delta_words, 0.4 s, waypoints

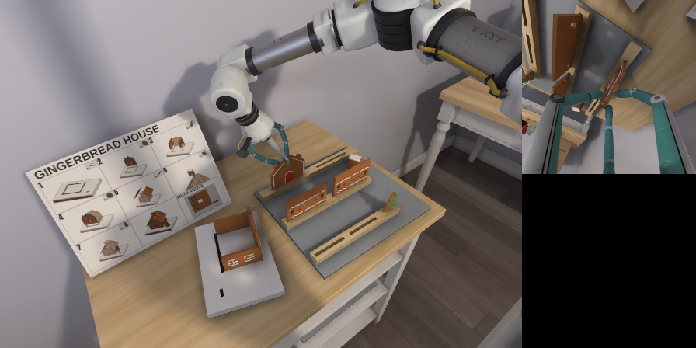R 17 567 659, 39 89 24, -52 0 86, 28, tips 0 -20 199, 19 11 199, -17 10 199. Base. Camera 691, -6 68 73, 100 9 0

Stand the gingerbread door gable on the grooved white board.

R right 8 down 19 away 5 tipaway 0 close 12t500507500i495497500m507497500 B500500500
